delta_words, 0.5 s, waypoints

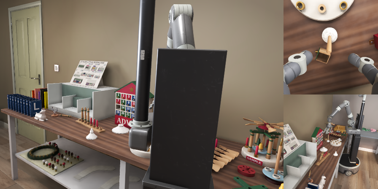R 178 313 1184, 0 100 0, -60 0 80, 67, tips 0 -47 176, 30 125 156, 0 44 178, -30 125 157. Base. Camera 517, 1 16 99, 100 -5 0

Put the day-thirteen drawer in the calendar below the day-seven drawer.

R right 100 down 81 away 35 tipnear 4 cw 18 tipleft 8 open 1t500500500i500500500m500500500r500501500 B500500500
